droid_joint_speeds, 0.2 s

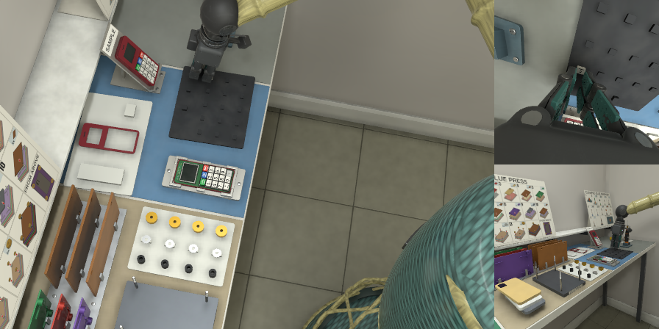R joints 99 30 66 96 91 61 -152, 806 -46 833, 14 10 -98, -60 80 0, 13. Torso joints 611. Base. Camera 158 548 2245, 26 -32 -91, -70 -71 5

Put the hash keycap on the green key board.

[0.04, 0.01, 0.01, 0.05, 0.01, 0.03, 0.04, 0.94, 0.000, 0.000, 0.000, 0.00]
